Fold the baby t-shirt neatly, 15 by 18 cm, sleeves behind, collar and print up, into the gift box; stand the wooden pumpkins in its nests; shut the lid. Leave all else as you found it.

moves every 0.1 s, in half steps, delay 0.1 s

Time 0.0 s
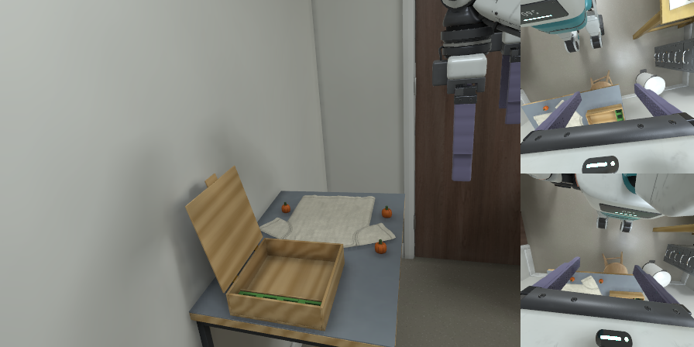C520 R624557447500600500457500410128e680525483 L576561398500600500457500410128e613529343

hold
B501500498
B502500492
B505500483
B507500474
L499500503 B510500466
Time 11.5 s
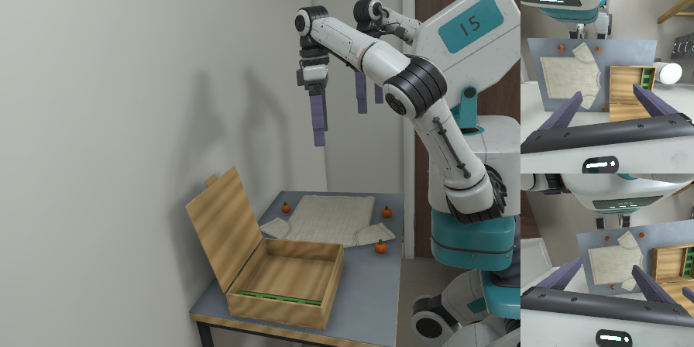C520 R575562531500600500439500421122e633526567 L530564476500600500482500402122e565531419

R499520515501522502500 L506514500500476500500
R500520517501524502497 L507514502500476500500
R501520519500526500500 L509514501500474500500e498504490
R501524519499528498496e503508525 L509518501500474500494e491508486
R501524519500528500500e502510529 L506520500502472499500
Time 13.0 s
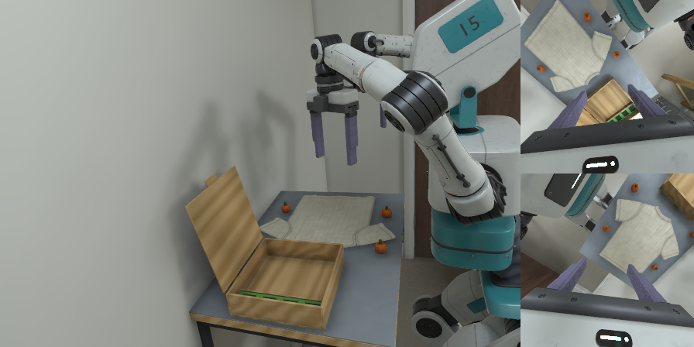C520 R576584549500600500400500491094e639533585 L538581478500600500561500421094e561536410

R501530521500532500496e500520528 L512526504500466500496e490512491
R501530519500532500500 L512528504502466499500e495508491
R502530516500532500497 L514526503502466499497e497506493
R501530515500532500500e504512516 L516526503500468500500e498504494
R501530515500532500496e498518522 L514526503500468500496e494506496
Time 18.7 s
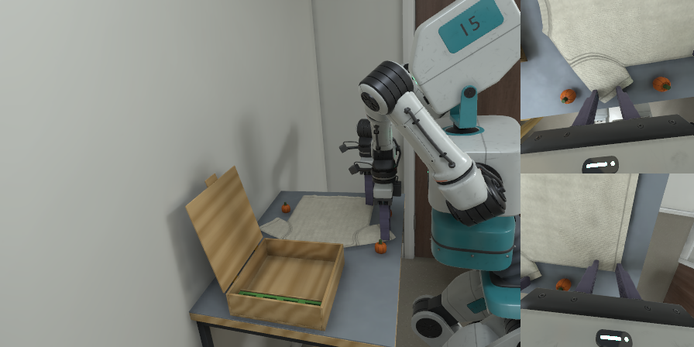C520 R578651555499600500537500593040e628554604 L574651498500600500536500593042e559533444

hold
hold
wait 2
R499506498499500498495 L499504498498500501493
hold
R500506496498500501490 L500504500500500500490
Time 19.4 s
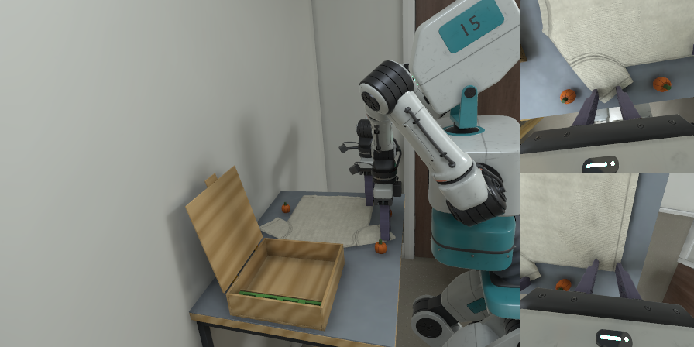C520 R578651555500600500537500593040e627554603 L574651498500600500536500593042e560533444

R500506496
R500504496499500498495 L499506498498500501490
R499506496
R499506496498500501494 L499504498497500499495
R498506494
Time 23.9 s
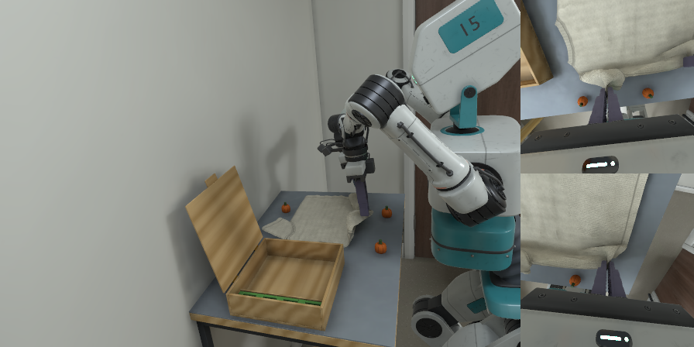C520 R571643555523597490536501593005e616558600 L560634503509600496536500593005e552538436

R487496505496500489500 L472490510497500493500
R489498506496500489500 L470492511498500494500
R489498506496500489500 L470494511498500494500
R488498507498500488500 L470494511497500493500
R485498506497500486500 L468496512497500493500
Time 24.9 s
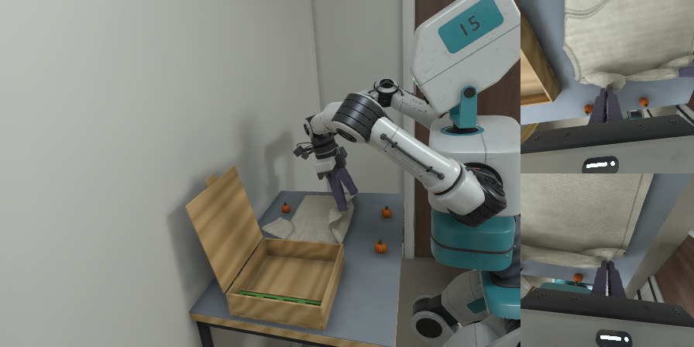C520 R565642557541590484536501593005e605564596 L546631508520598492536500593005e544546441

hold
hold
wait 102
R498500501499500496500 L494504502497498497500
R494502502497500491500 L487508505495498491500
R493504503496500489500 L485510506496500489500
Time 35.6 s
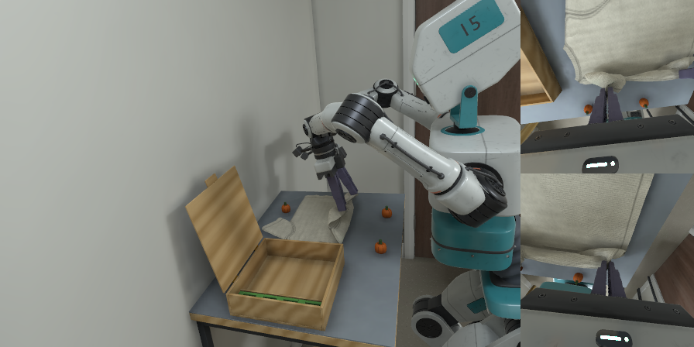C520 R565642557543589483536500593005e605564596 L545631508522597491536501593005e544546442

R494504502496500489500 L485510506497500491500
R496502501497500491500 L488508507497500491500
R495502504497500491500 L488510507497500491500
R495504504498500490500 L487510505497500491500
R494504502498500490500 L487510505497500491500
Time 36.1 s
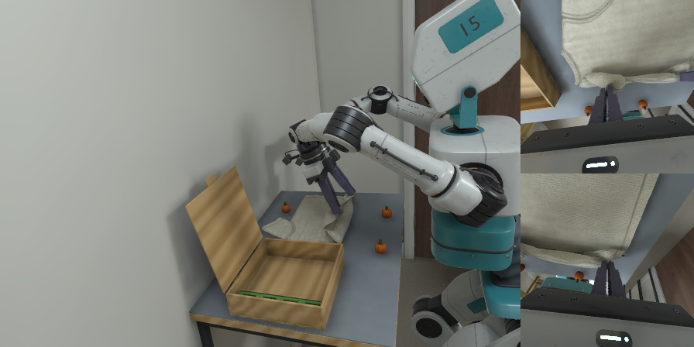C520 R563643558552583480536500593005e599569593 L541634510531594488536500593005e540553447

R494502502497500491500 L487510505497500491500
R497502503497500491500 L487512505497500491500
R497504503497500493500 L489512504497500491500
R496504501497500493500 L489512504495500491500
R494504502497500491500 L487512505495500491500
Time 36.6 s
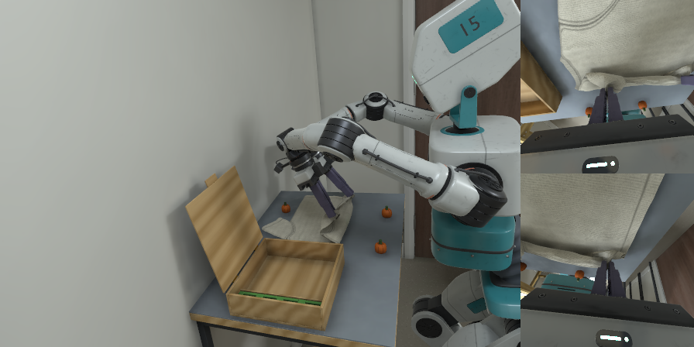C520 R562643559559578477536500593005e594573590 L537637511540590484536500593005e537560453

R494504502497500491500 L488512507497500491500
R496504501497500493500 L489512504497500491500
R496504501497500493500 L491512503497500491500
R496504501497500491500 L491514503497500491500
R496504501497500491500e482516481 L489514504497500491500
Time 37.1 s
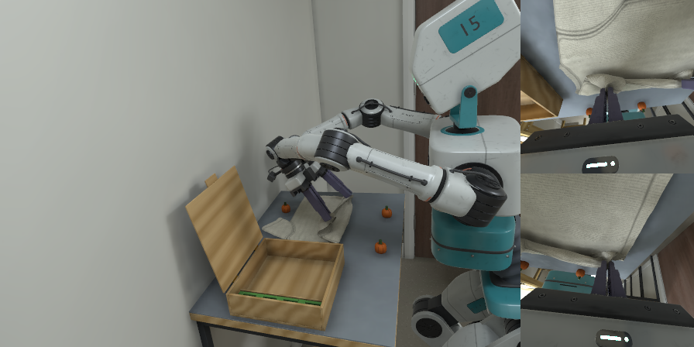C520 R561644559565572475536500593005e590579587 L534640513548585481536501593005e535568459

R496504501497500491500e480502469 L489514506497500491500
R498504501497500493500e478492463 L491514503497500491500
R498506501497498493500e481488456 L490516502497500491500
R498504501498500494500e481488456 L491514503497500493500
R498502501e490490474
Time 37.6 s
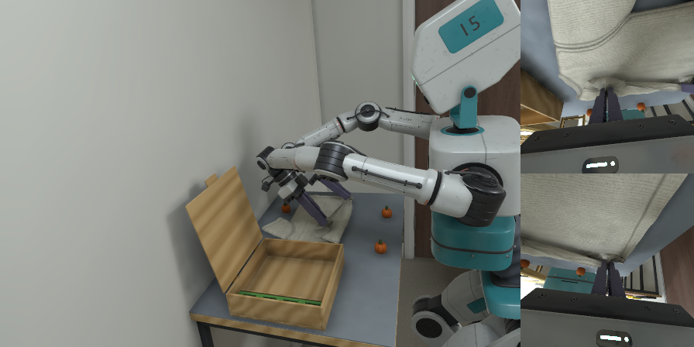C520 R560646560571565472536500593005e585579578 L531644514556580478536500593005e535577466

L500502500497500499500
hold
hold
hold
hold
R500496500501498502500 L504486499503500503500
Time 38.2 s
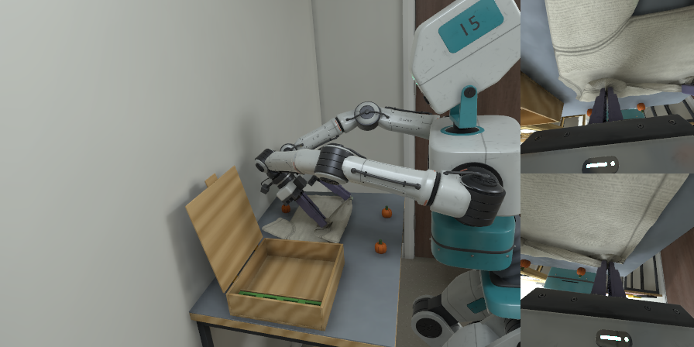C520 R560646560571565472537500593005e583578575 L531645514557579477536501593005e535580468

R500490500503498503500 L509474495504502505500
R504488499e511490513 L512470493504502505500
R506492498501500504500e511490519 L513472495502500506500
R506494500e513486517 L513474495502500506500e506464481
R506492498501500504500e511488513 L515476494502500506500e506464481
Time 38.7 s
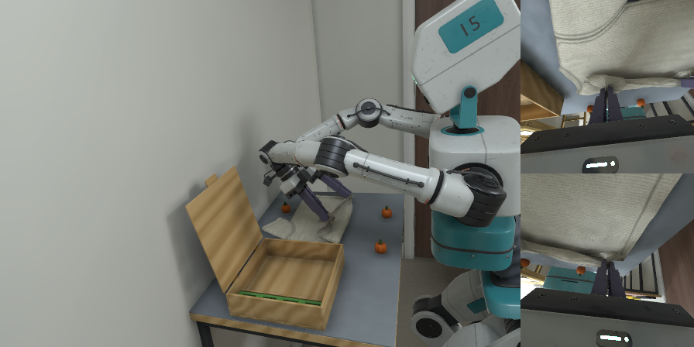C520 R561644559570567474536500593005e585575577 L534639513554582479536500593005e535572463

R504494499501500504500e511490513 L515480494e504474483
R504496499e509494514 L515484494501500502500e504480483
R506498498e509496514 L515490494e504484483
R507498497500500500500e509498512 L515494494e503488484
R506498498e509498514 L517496494e503490484
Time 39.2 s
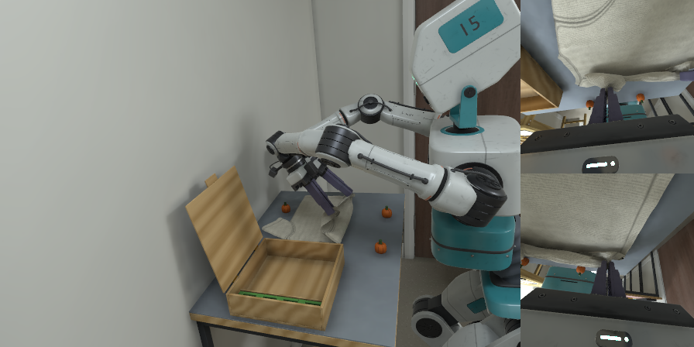C520 R562643559568569474536500593005e588573580 L538634511551584480536500593005e536565458

R507500497e507500514 L519500493e503490484
R509500497500500500500e509502514 L521502492e501488485
R509500497e509502514 L522502492e502488482
R509502497e509502512 L524502489e502490482
R509502497e509502512 L522504492e501492485
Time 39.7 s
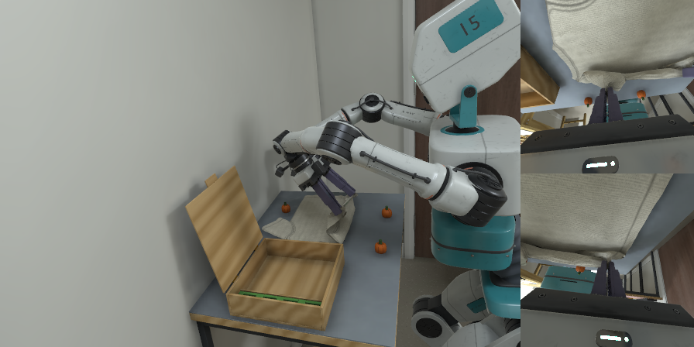C520 R564642558568569474536500593005e590573584 L543634509551584480536500593005e536562454

R507500497e508500510 L519504493499500498500e500494489
R507500497 L517502494
R506500498 L513504495499500498500
R504500499 L507504497
L504506499499500498500
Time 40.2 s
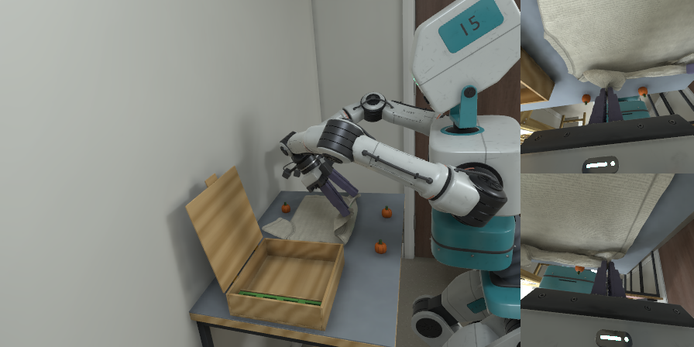C520 R566643557568569474536500593005e591573586 L548635507552583480536500593005e536560452

L500506500499500496500
R498502501 L496506501499500496500
L496506501499500496500
R498502501499500498500 L496508501498500494500
R496502501 L493510503498500494500
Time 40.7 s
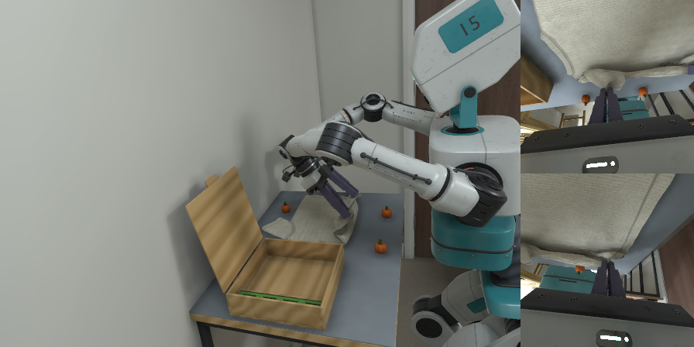C520 R566643557568569474536500593005e591573586 L548636507554581479536500593005e536562453

R496504501499500496500 L491510503498500494500
R496504501 L489510504497500493500
R494504502499500498500 L487510505497500491500
R493502503499500496500 L485510506497500491500
R493502503 L481512507497500491500
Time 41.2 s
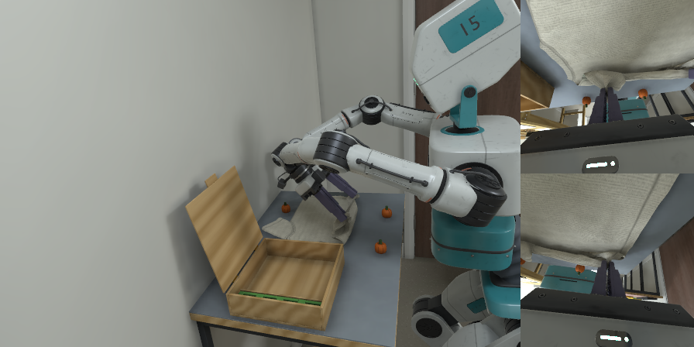C520 R565644558569567473536500593005e590576585 L546639508560577477536500593005e534568457

R493504503499500496500 L479514508497500491500
R491504503499500496500e483508478 L476514509497500491500
R489504504499500496500e481498466 L476512509497500491500
L485508506
R498500501
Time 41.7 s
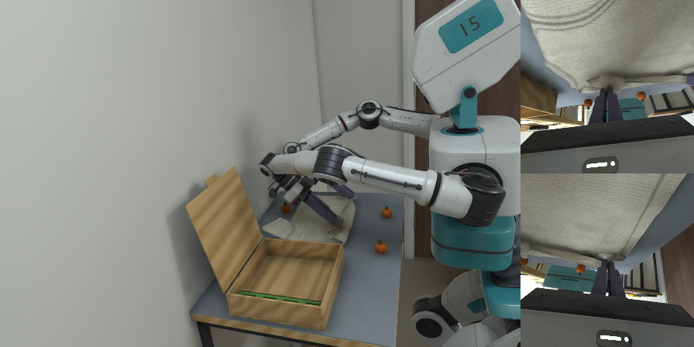C520 R563645559572564472536500593005e586578580 L540642510567570475536499593005e534580465

hold
hold
L500500500498500501505
L500498500498500501514
hold
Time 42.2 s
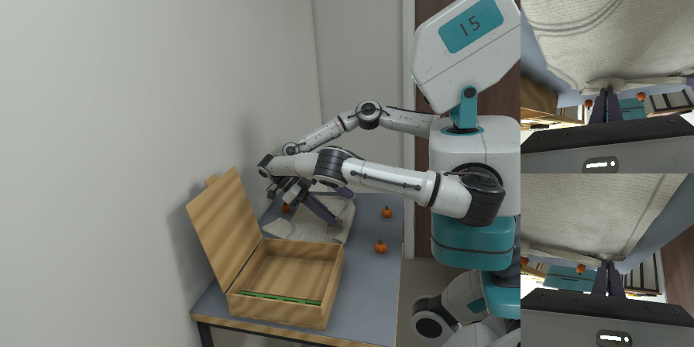C520 R562645559572564472536500593005e585578579 L539643511567570474536500593005e534580467

hold
hold
L500500500500500500506
hold
L498500501500500500505
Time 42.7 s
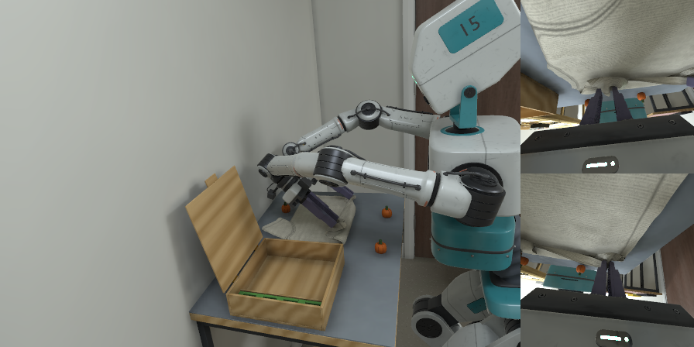C520 R562645559572564472536500593005e585578579 L539643511567570474536500593025e534580467

L496496501
L494494502501500502504
L491492505502500506500
L489490506502500506500
L487488505502500506500
